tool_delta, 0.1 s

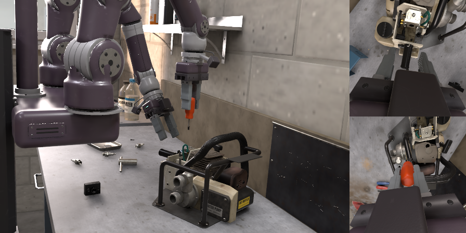R 56 192 1132, 0 100 -1, 67 1 74, 25. L -2 322 1277, 42 83 -37, -66 0 -75, 50. Base. Camera 1394, 1 20 98, 100 -5 0

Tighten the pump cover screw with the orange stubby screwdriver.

R520527507499501500475 L498500498500502500500 B500500500
